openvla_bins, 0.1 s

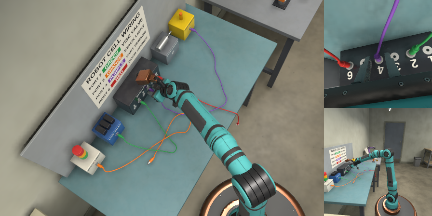R -49 -91 1667, -54 -7 84, -52 81 -26, 32. Camera 2381, -10 -37 -92

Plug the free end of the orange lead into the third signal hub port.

130 135 118 127 125 121 75
